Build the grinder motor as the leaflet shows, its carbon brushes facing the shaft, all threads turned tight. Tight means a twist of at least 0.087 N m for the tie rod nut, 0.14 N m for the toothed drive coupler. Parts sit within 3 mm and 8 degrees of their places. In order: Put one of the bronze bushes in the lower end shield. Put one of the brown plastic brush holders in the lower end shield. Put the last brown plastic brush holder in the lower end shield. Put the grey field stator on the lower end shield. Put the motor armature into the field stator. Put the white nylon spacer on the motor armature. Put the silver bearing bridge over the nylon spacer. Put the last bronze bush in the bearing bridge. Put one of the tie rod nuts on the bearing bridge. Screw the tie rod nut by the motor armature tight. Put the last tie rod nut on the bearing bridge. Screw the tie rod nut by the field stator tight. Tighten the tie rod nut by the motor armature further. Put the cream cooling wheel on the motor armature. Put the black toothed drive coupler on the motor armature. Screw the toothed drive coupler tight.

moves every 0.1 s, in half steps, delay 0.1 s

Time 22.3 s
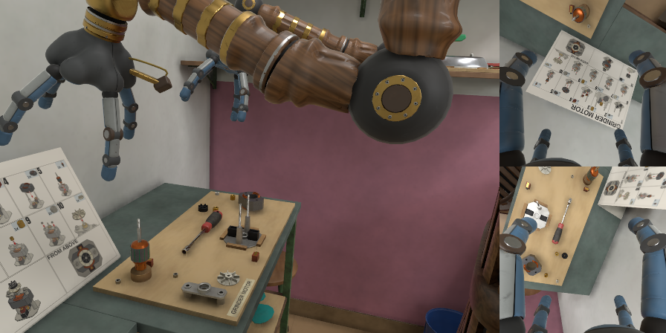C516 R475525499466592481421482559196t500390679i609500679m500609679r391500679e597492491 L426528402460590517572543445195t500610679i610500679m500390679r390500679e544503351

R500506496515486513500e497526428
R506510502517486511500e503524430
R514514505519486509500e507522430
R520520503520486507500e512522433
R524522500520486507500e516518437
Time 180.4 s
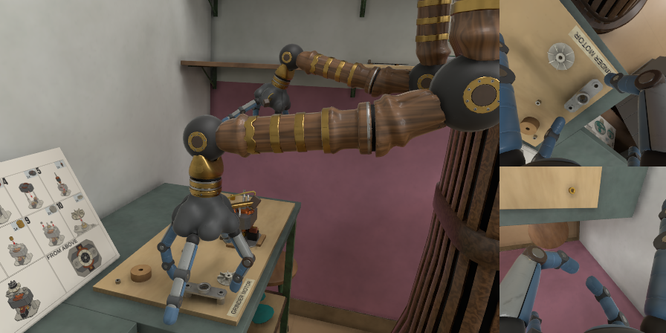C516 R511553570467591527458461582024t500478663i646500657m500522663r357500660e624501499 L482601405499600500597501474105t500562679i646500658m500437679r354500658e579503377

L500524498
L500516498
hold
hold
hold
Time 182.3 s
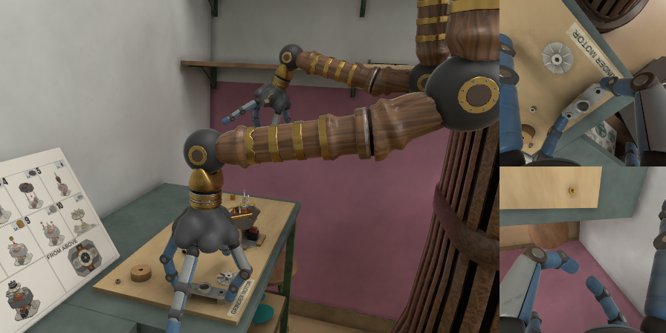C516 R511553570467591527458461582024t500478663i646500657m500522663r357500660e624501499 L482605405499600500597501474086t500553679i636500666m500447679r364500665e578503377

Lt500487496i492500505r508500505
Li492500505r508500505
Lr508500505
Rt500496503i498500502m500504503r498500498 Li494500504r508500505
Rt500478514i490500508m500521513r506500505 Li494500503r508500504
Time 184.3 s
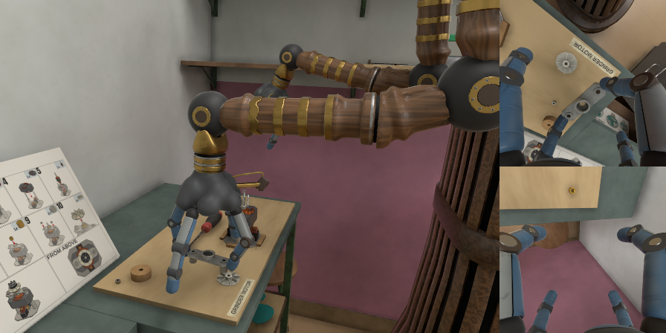C516 R511553570467591527458461582155t500410679i584500679m500585679r416500679e624501499 L484584413499600500585501448086t500553678i616500677m500447679r384500677e582503375

Rt500508500i488500500m500488500r512500500 L514456555500536498500
Rt500509500i488500500m500489500r512500500 L514462557500534498500
Rt500509500i488500500m500489500r512500500 L516466557500534500500
Rt500509500i488500500m500488500r512500500 L518470559500536500500
Rt500509500i488500500m500488500r512500500 L518474559500536498500
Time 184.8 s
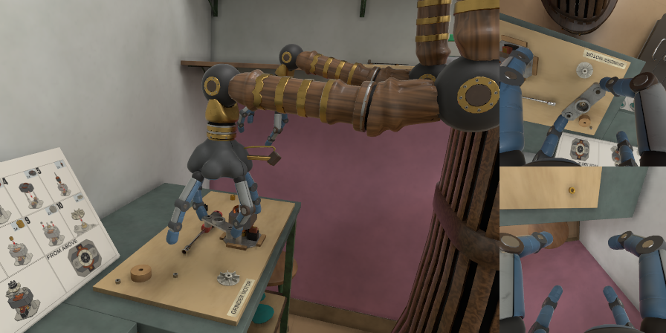C516 R511553570467591527458461582126t500423679i567500679m500569679r433500679e624501499 L488575428499600500566501425086t500553678i616500677m500447679r384500677e580503376

Rt500509500i488500500m500488500r512500500 L516476561500534498500
Rt500511500i488500500m500488500r512500500 L516478559500534500500
Rt500512500i488500500m500487500r512500500 L516482559500536500500
Rt500512500i488500500m500487500r512500500 L516484559502536500500
Rt500512500i488500500m500487500r512500500 L516484561502534500500
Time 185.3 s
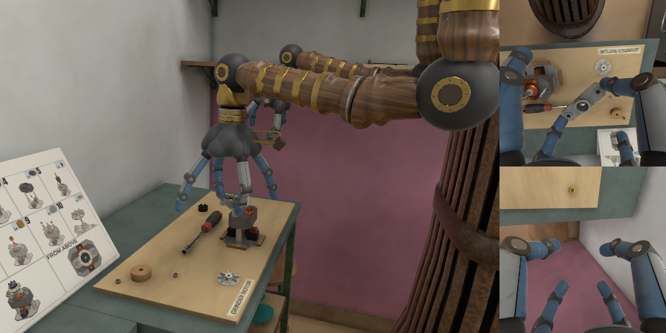C516 R511553570467591527458461582090t500441679i549500679m500550679r451500679e624501499 L493570445499600500537500407086t500553678i616500677m500447679r384500677e574503379

Rt500513500i488500500m500487500r512500500 L518486559500534498500
Rt500513500i487500500m500487500r513500500 L516488559500536498500
Rt500513500i487500500m500487500r513500500 L516490555500536500500
Rt500513500i487500500m500487500r513500500 L516492555502534500500
Rt500513499i494500499m500493499r506500499 L515494551502534500500
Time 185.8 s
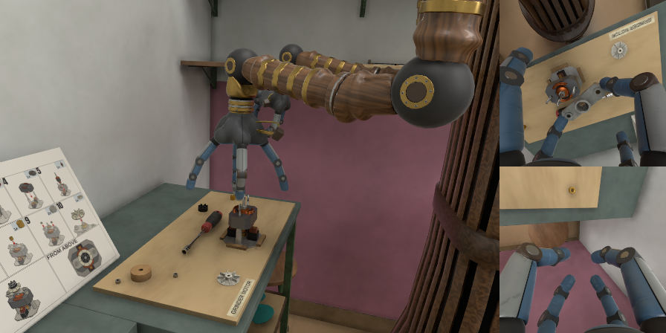C516 R511553570467591527458461582049t500462679i530500680m500530680r470500680e624501499 L497568461499600499505499400086t500553678i616500677m500447679r384500677e567503384

Rt500513499i495500499m500494499r505500499 L513496549502534500500
Rt500502499i495500498m500495498r505500498 L513500541500534500500
Rt500502498i490500496m500490496r510500496 L510500533500536500500
Rt500503500i500500501m500499500r500500501 L509512521502528500500
Rt500503500i499500500m500498500r501500500 L503526508502514500500
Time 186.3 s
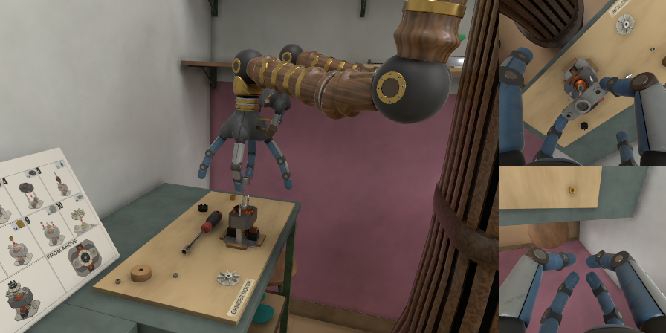C516 R511553570467591527458461582029t500472677i521500677m500520677r479500677e624501499 L500569472499600500473499404086t500553678i616500677m500447679r384500677e562502388

R502498496t500505498i495500497m500495497r505500497 L502528498
Rt500501501i502500501m500503501r498500501
Rt500500501i499500500m500501500r501500500
Rt500503499i496500498m500496498r504500498
Rt500499500i502500501m500502501r498500501
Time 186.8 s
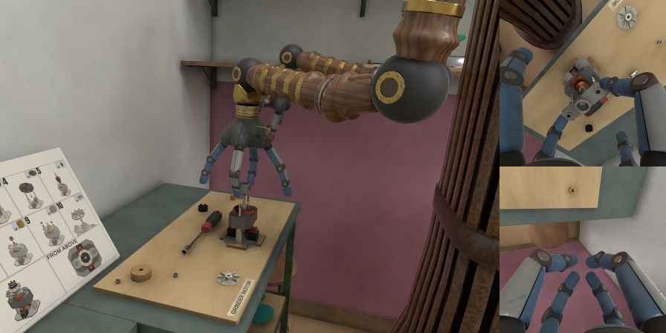C516 R511553570467591527458461582025t500475678i520500677m500520676r480500676e624501499 L500572472499600500471500404086t500553678i616500677m500447679r384500677e562502388

Rt500500501i505500502m500505502r495500502 L500502498500498500500
Ri506500503m500506503r494500503 L502508496500496500500
L502512496
L502514496
L500512496
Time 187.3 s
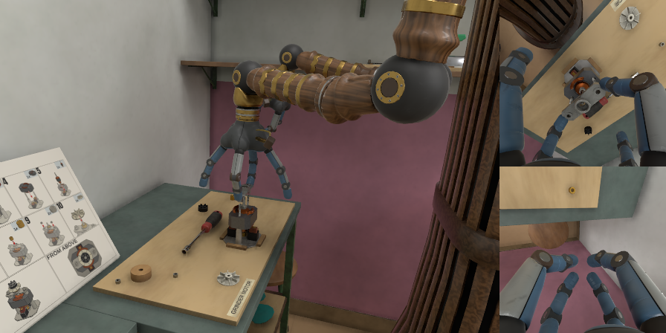C516 R511553570467591527458461582030t500475679i524500679m500524679r476500679e624501499 L500575472499600500473499404086t500553678i616500677m500447679r384500677e562502388

L500508496
L502506498
L502506498
L502506496
hold
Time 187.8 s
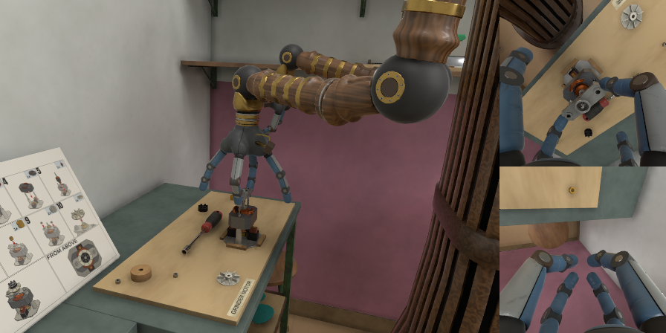C516 R511553570467591527458461582030t500475679i524500679m500524679r476500679e624501499 L500577472499600500473500404086t500552678i616500677m500447679r384500677e562502388

hold
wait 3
L500498496
hold
hold
L500504496
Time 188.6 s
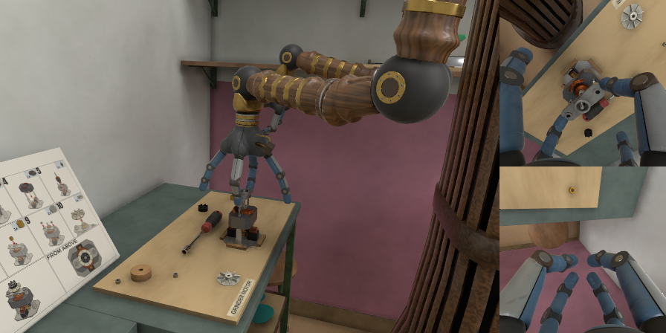C516 R511553570467591527458461582030t500475679i524500679m500524679r476500679e624501499 L500577472499600500473500404086t500552678i616500677m501446679r384500677e563502388

L500510496
L500516496
L502518496
L502520496
L500520496
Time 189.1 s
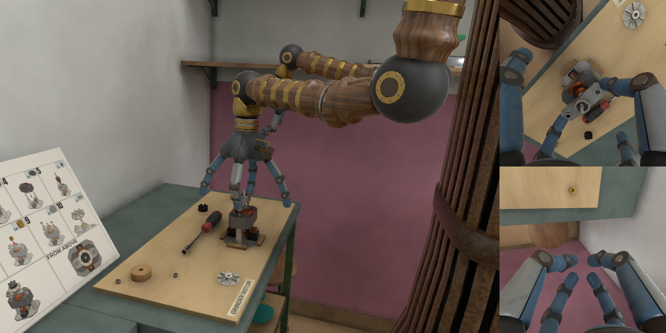C516 R511553570467591527458461582030t500475679i524500679m500524679r476500679e624501499 L500581472499600500473500404086t500552678i616500677m501446679r384500677e562502388

L500516496
L502512496
L502508496t500488497m498520494
hold
hold
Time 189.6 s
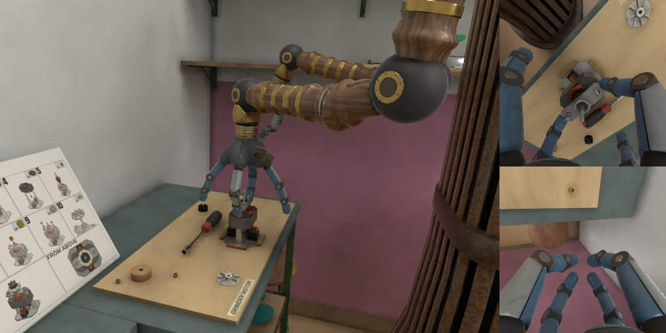C516 R511553570467591527458461582030t500475679i524500679m500524679r476500679e624501499 L500584472499600500473500404086t500552678i616500677m501446679r384500677e562502388

R481512477491500489500 Lt500491498m499515496
R461528455483500481500 Lt500497499m500505499
R447542444483500477500 Lt500501500m501500500
R450554441485500479500 L500500496t500501500m500499500
R454562443485500481500 Lt500502500m500499500
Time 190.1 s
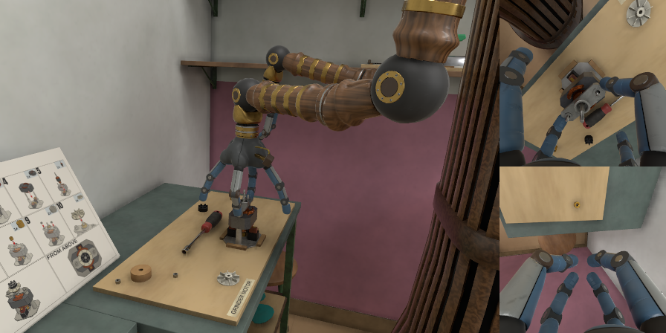C516 R503561561479596517454475585030t500475679i524500679m500524679r476500679e607503499 L500585472499600500473500404089t500553678i616500677m501445679r384500677e562502388

R459566449485500483500 L502496496t500503500m500499500
R463572454487500485500 L502488496t500506500i506500497m499496500r494500497
R467576458489500485500 L502480498500498500500i516500491m499495500r482500491
R472580464491500487500 L500472496500494502500i517500491r480500488
R478582473493500491500 L499466490500490504500i516500490m500499500r482500488
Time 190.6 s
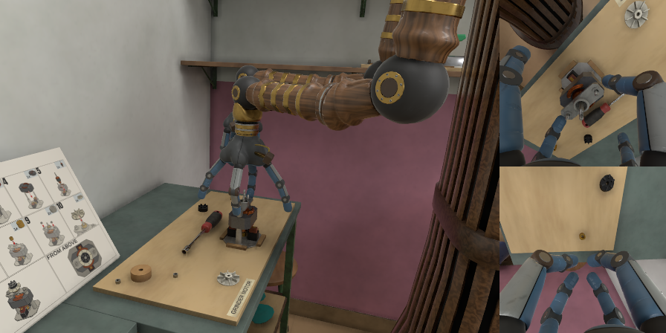C516 R493581548495600504452494587030t500475679i524500679m500524679r476500679e588502498 L500582472499600500474500403100t500559679i626500672m500439679r372500671e563503388

R487576481494500494500 L492460475502482506500t500501500i513500490r487500490
R495562490494500496500 L485456459502474506500i512500491r491500493
R500534496 L480458443501468508500r494500495
R502508498 L472462434503468510500i504500497
L469464426503468510500i501500499
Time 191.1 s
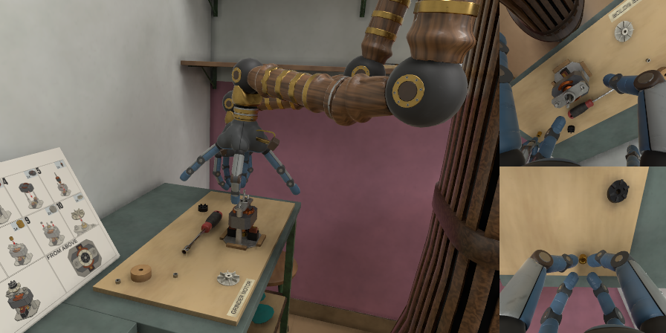C516 R490598545500600499452501588030t500475679i524500679m500524679r476500679e580500499 L495571462492600501496500400102t500560679i646500658m500439679r355500659e570503382

L467466420503466510500
L463472417503466510500
R500498498 L461474417503466510500i502500498
L461474415503466510500
L464476413505468510500
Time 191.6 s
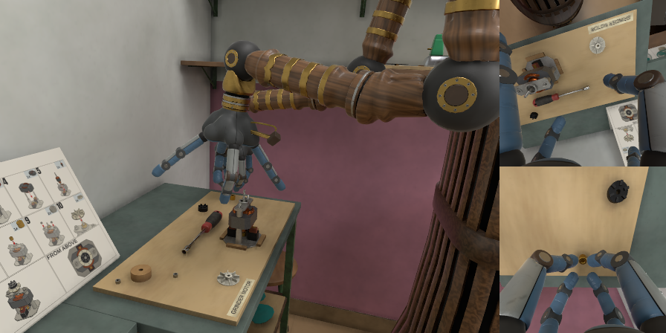C516 R490597545500600499452500588030t500475679i524500679m500524679r476500679e580500499 L484562440483599501528506404102t500560679i644500659m500439679r354500658e580503376

L463478415505468510500
L463480415507468510500
L461480415507468510500e522498501
L464482413507468510500
L463482415509466511500
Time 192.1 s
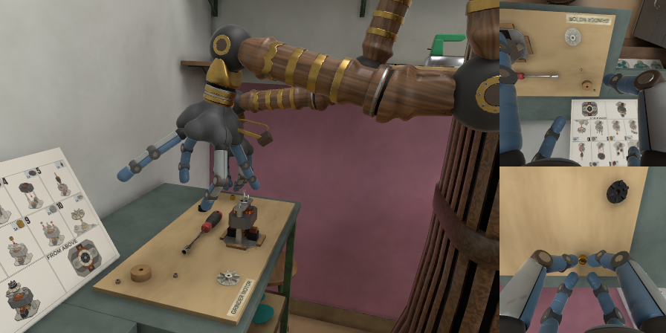C516 R490597545500600499452500588030t500475679i524500679m500524679r476500679e580500499 L472556415473596502557518420102t500560679i644500659m500439679r354500658e587502374

L463484417509468511500
L465486420509468511500
L467488422509468511500
L469490428511468511500
L470490434511470511500
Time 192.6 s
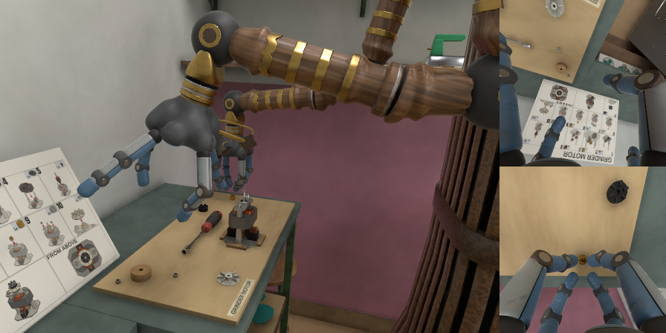C516 R490597545500600499452500588030t500475679i524500679m500524679r476500679e580500499 L462553395465594502575529440102t500561679i644500659m500439679r354500658e589502375

L478496444511470511500
L485500459511472509500
L493500478508482507500
hold
hold
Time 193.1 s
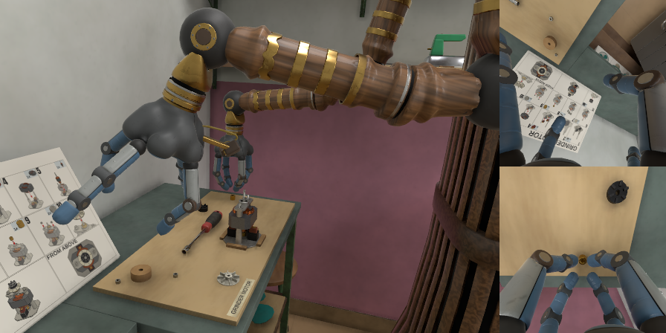C516 R490597545500600500452500588030t500475679i524500679m500524679r476500679e580500499 L457552384458591502583540462102t500561679i644500659m500439679r354500658e590501375

hold
hold
hold
R502498500 L502500502
hold
hold
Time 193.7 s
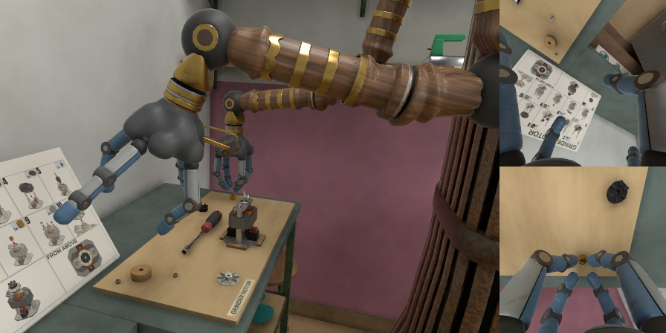C516 R490597545500600500452500588030t500475679i524500679m500524679r476500679e580500499 L457552385458591502583540461102t500561679i644500659m500439679r354500658e590501375

L502498500
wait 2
R502512500
R502526500
R502534500
R502532500
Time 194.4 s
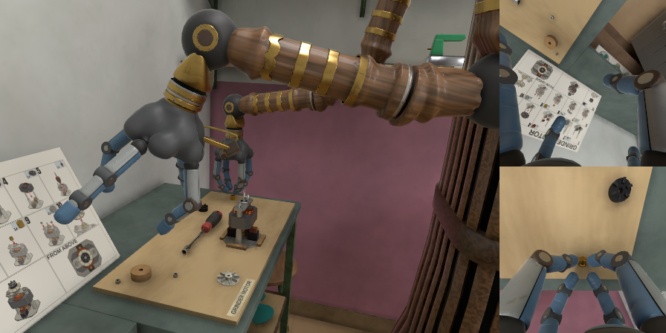C516 R490602545500600499452501588030t500475679i524500679m500524679r476500679e578500499 L457552385458591502583540461102t500561679i644500659m500439679r354500658e590501375

R504524500
R504514500
R502506500
R502500500
hold
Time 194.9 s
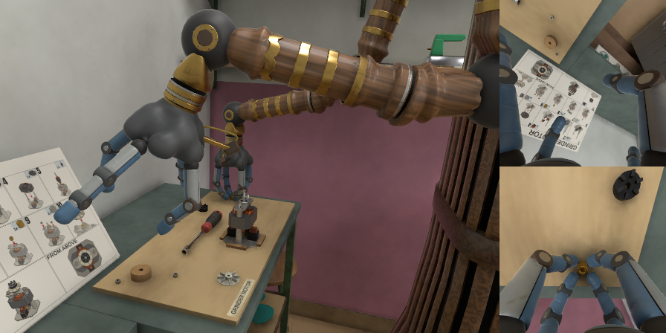C516 R490606545500600499452500588030t500475679i524500679m500524679r476500679e577500499 L457552385458591502583540461102t500561679i644500659m500439679r354500658e590501375

hold
Rt500502500i497500500m500497500r503500500
Rt500505500i495500500m500495500r505500500
Ri495500500r505500500
Rt500505500i495500500m500495500r505500500
Rt500505500i495500500m500495500r505500500
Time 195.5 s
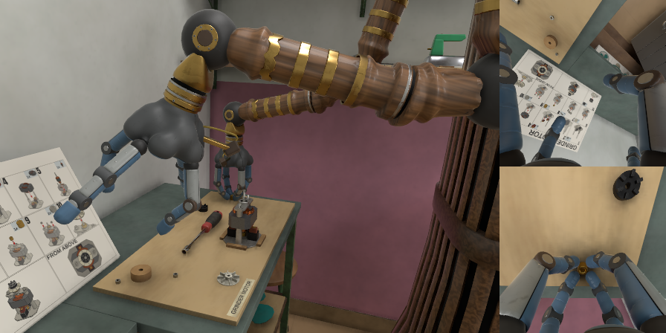C516 R490606545500600500452500588021t500480679i520500679m500520679r480500679e577500499 L457552385458591502583540461102t500561679i644500659m500439679r354500658e590501375

Rt500505500i494500500m500495500r506500500
Rt500505500i497500500m500494500r503500500
Rt500502498i495500497m500495497r505500497
Rt500506495i489500493m500490493r511500493
Rt500510493i484500490m500485490r516500490
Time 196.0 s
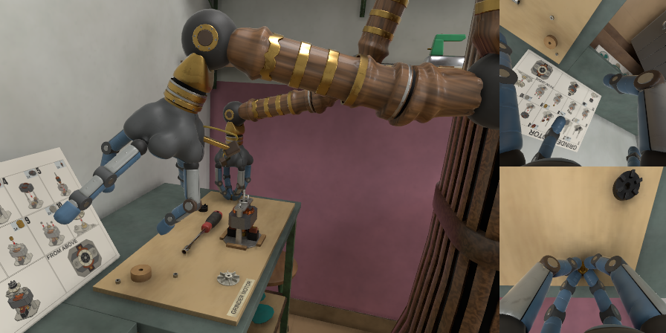C516 R490606545500600500452500588013t500484679i516500679m500516679r483500679e577500499 L457552385458591502583540461102t500561679i644500659m500439679r354500658e590501375

hold
Rt500509495
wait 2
Lt500503501m500498501
Lt500514504m500486503
Lt500528504m500469503
Lt500540500m500461500
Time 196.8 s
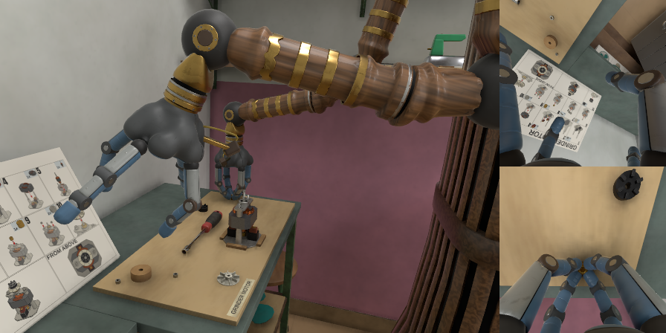C516 R490606545500600500452500588012t500484678i516500679m500516678r484500679e577500499 L457552385458591502583540461132t500576683i644500659m500424682r354500658e590501375

Lt500532497m500468497
Lm500481496
Lt500509498
hold
Lt500503499
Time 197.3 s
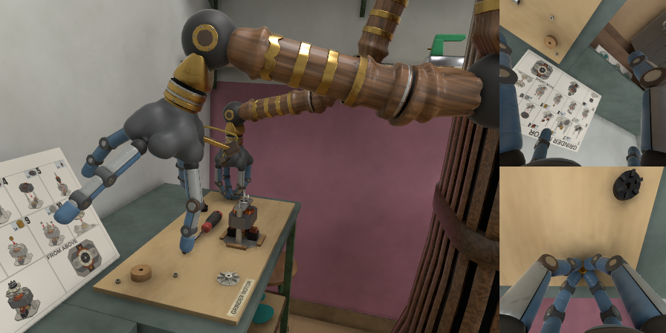C516 R490606545500600500452500588012t500484678i516500679m500516678r484500679e577500499 L457552385458591502583540461195t500611679i644500659m500391679r354500658e590501375

Lt500497500i502500498m500501500
R502488498 Lt500491500m500506500
R502470498 Lt500487500m500512500
R502454496 Lt500489500m500511500
R505440488 Lt500492500m500511500
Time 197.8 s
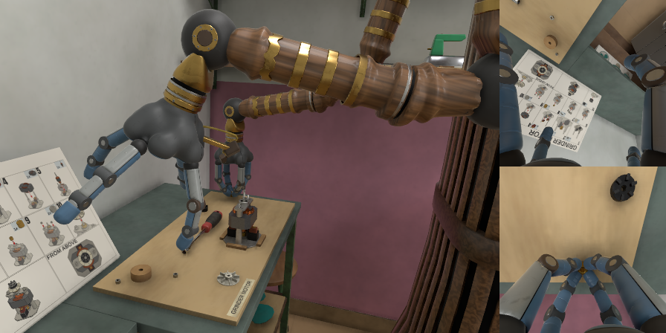C516 R490601545500600500452500588012t500484678i516500679m500516678r484500679e579500499 L457552385458591502583540461176t500598679i643500660m500403679r354500658e590501375

R506430472 Lt500495500m500511500
R507422452 Lt500495500m500511500
R512426437 Lt500494500m500511500
R515434423 Lt500493500m500511500
R516444413 Lt500492500m500511500
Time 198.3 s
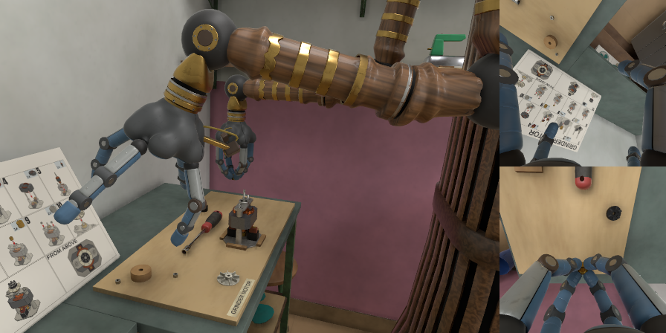C516 R492581531499600500452499588012t500484678i516500679m500516678r484500679e591502497 L457552385458591502583540461149t500588679i643500660m500419679r354500658e590501375

R514454407 Lt500492500m500512500
R514462403 Lt500492500m500512500
R516468401 Lt500492500m500512500
R517472399 Lt500492500m500512500
R519478399 Lt500492500m500512500
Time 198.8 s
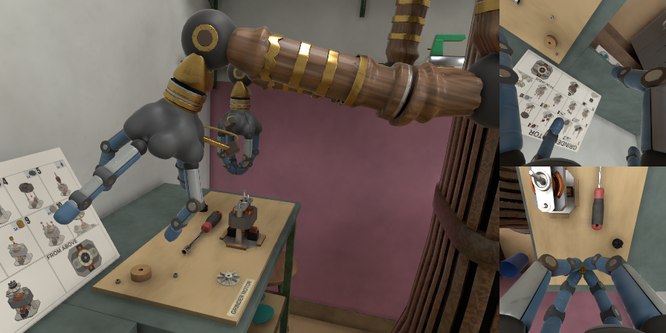C516 R495571505499600500452499588012t500484678i516500679m500516678r484500679e600503496 L457552385458591502583540461118t500575679i643500660m500437679r354500658e590501375

R517482399 Lt500491500m500512500
R517486399 Lt500489500m500513500
R516490405 Lt500488500m500513496
R515494417 Lt500487499m500513490
R512500433 Lt500487499m500511487
